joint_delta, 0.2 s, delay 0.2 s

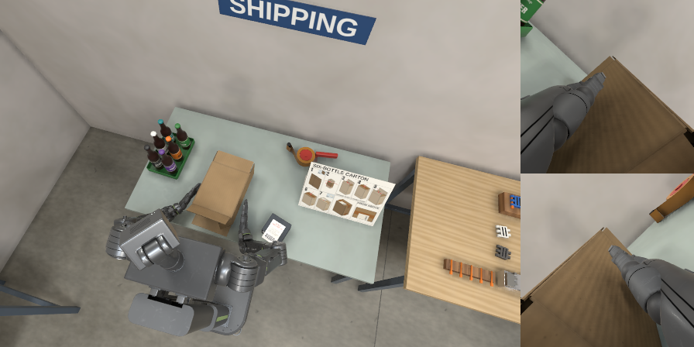R joints 29 24 -110 62 -88 -69 -119, 407 -44 825, 41 91 0, 91 -41 0, 25, tips 47 87 63, 22 121 81, 4 129 86, -15 119 85, -33 103 71. L joints 15 33 -69 51 33 56 99, 428 145 826, 21 -98 0, -98 -21 0, 25, tips 46 -87 63, 22 -121 82, 3 -129 86, -15 -121 82, -34 -103 71. Torso joints 864. Base. Camera -12 -289 2370, 39 9 -91, 24 -97 0

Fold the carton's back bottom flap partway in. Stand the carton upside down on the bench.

R496469510485509511483499t500500500i500501499m500499500r500502497 L491484508521504475473501i501500500m500500500r500500500l500500500 B500500500
